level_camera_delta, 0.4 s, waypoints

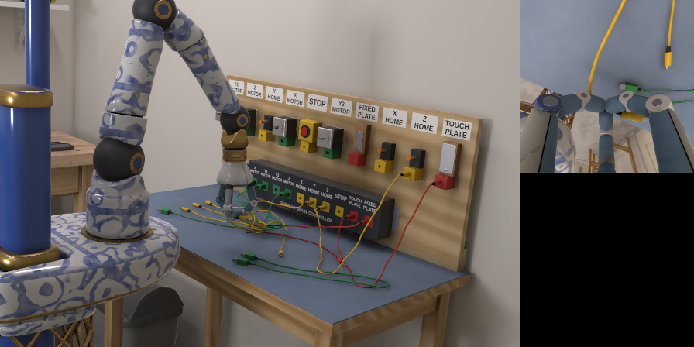R -30 492 1599, 6 100 -6, 69 -8 -72, 1, tips 0 -11 132, 6 2 133, -8 3 133. Base. Camera 582, 2 23 97, 100 -7 0

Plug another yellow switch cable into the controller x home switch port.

R499493563498430497499t500506496i490496493m510496493 B500500500
